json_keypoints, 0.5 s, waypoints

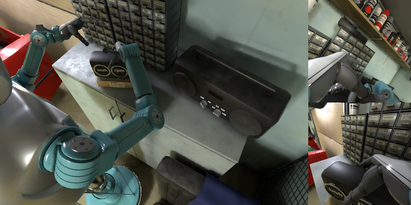R 493 87 1338, -22 55 -81, 90 44 5, 96, tips 15 -12 123, 21 106 124, 4 106 126. L 442 95 1520, 11 -98 -14, -97 -8 -21, 96, tips 15 12 123, 21 -106 124, 4 -106 125. Camera 11 -475 2019, 44 31 -84, 52 -86 -4
{"right": {"points": [519.1, 21.5, 1435.5, 440.7, 61.8, 1335.5, 544.9, 112.3, 1341.4], "thumb": [15.1, -11.9, 123.1], "index": [20.9, 106.1, 124.0], "middle": [3.8, 106.2, 125.7]}, "left": {"points": [429.1, 213.3, 1536.7, 385.9, 90.6, 1507.5, 498.8, 99.8, 1532.2], "thumb": [15.1, 11.9, 123.1], "index": [21.2, -105.6, 124.3], "middle": [4.1, -106.1, 125.3]}}

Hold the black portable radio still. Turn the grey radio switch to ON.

{"right": {"points": [519.2, 21.4, 1436.3, 440.8, 62.2, 1336.5, 545.2, 112.4, 1342.4], "thumb": [15.2, -12.3, 123.3], "index": [20.9, 105.2, 124.1], "middle": [3.9, 106.4, 125.6]}, "left": {"points": [429.1, 213.3, 1536.8, 385.9, 90.7, 1507.5, 498.8, 99.8, 1532.2]}}
